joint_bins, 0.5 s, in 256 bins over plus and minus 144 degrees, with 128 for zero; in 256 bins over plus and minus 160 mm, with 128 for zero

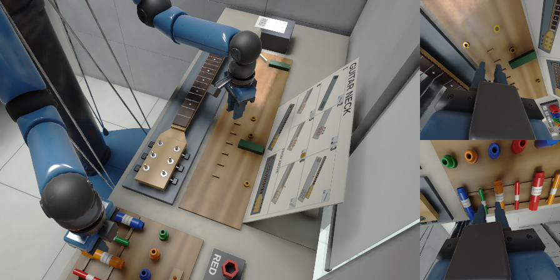R joints 35 2 109 0 -111 -35, 373 -425 83, 0 0 -100, -1 -100 0, 23. L joints -22 22 82 0 -104 68, 533 31 84, 0 -1 -100, 72 -70 0, 23. Torso joints 725. Base. Camera 631 -536 742, -16 55 -82, 94 33 3

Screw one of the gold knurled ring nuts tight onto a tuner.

128 128 128 128 128 128 64 134 133 115 128 136 133 64 128 128 128 128
